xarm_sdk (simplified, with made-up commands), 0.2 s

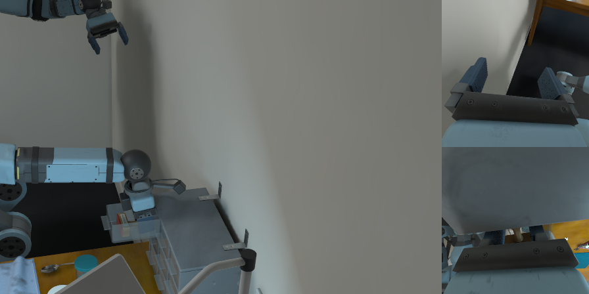R 520 -759 165, 14 0 -99, 0 -100 0, 42. L 574 24 325, 30 -75 -59, -95 -23 -19, 94. Camera 226 -2041 1175, 30 81 -51, 95 -31 8
right.set_servo_cartesian([520.4, -759.1, 164.7, 179.9, -7.9, 0.0])
right.set_gripper_position(379)
left.set_servo_cartesian([573.7, 23.5, 325.0, -162.3, -51.7, -90.6])
left.set_gripper_position(850)

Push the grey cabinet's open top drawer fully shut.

right.set_servo_cartesian([518.6, -758.9, 172.7, 180.0, -7.8, 0.0])
left.set_servo_cartesian([573.9, 23.4, 324.9, -162.3, -51.7, -90.6])
